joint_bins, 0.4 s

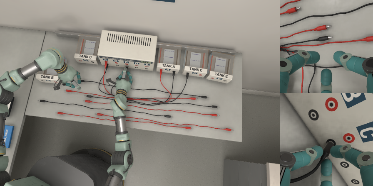R joints 51 -1 -41 57 17 -41 96, 782 33 40, 86 32 -40, 49 -75 45, 14, tips 0 -15 147, 13 8 147, -13 8 147. L joints 90 37 -86 70 143 -110 16, 572 214 131, -13 -32 -94, -61 77 -17, 25, tips 0 21 147, 17 -10 147, -18 -10 147. Torso joints 310. Base. Camera 432 -241 1242, 22 11 -97, 45 -89 0

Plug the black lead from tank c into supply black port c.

127 128 128 130 128 127 128 0 128 133 127 124 126 127 133 125 126 128 128 128 128 128 128 128 46 128 128 128 128 128 128 128 128 128 128 128 128 128
